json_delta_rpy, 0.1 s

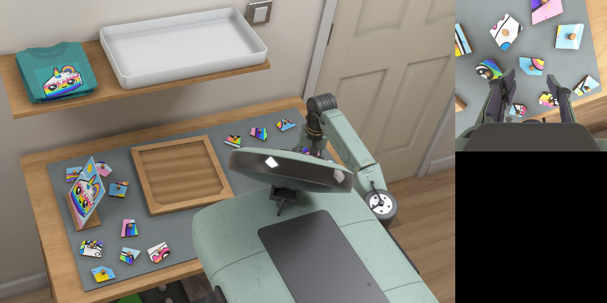R 567 -374 82, 0 1 -100, -50 -87 0, 60. Base. Camera -504 512 1463, 62 -34 -71, -40 -91 9

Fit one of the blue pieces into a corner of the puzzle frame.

{"arm": {"position": {"x": 0.3, "y": -1.8, "z": -5.2}}}
